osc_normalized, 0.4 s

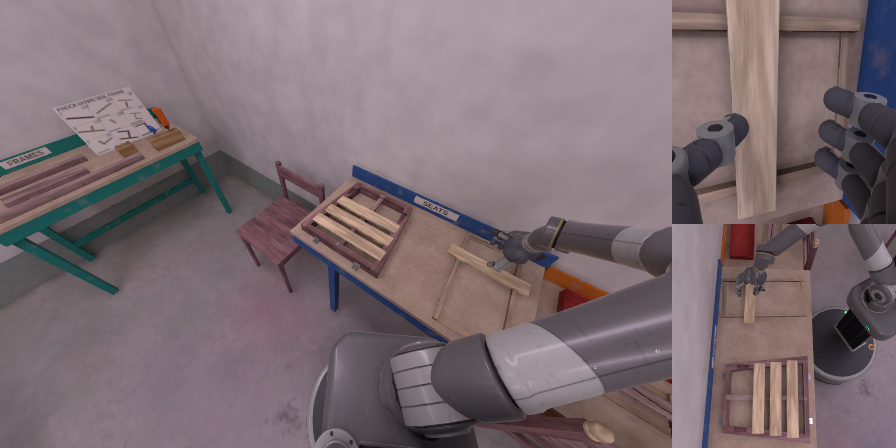R 522 -420 108, 34 -4 -94, 78 -55 31, 61, tips 0 -43 176, 30 41 178, 0 41 178, -30 41 178. Base. Camera 16 163 854, 63 5 -77, 8 -100 0

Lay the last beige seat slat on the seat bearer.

[-0.195, -0.214, -0.142, 0.025, 0.385, 0.005, 0.19, 0.000, 0.000, 0.000, 0.000, 0.000, 0.000, 0.000, 0.000, 0.000, 0.000, 0.000, 0.000, 0.000, 0.000, 0.000]
